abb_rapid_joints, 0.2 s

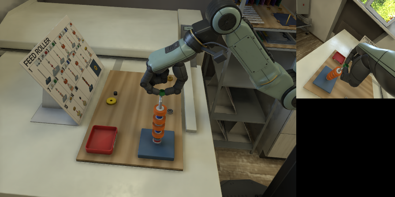R joints 1 9 127 -2 -97 3, 576 2 240, 3 1 -100, 100 -9 3, 4, tips 22 39 128, 24 71 130, 8 54 76, -13 52 67. Torso joints 830. Base. Camera 660 532 663, -7 -77 -64, -100 6 3
MoveAbsJ [1.5,8.8,127.0,-1.6,-97.0,3.2], vmax, fine, tool0;
g_MoveTo 3.7;
Set_thumb [22.1,39.4,128.0];
Set_index [24.4,70.8,130.1];
Set_middle [8.1,53.6,76.0];
Set_ring [-13.4,52.1,67.3];
Set_torso [829.5];
Set_base [0.0,0.0,0.0];

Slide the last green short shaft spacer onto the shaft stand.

MoveAbsJ [1.5,8.8,126.7,-1.6,-96.9,3.3], vmax, fine, tool0;
g_MoveTo 0.0;
Set_thumb [23.3,46.0,125.5];
Set_index [25.3,65.4,127.5];
Set_middle [8.1,52.8,76.4];
Set_ring [-13.4,52.2,67.3];
Set_base [0.1,0.0,0.0];
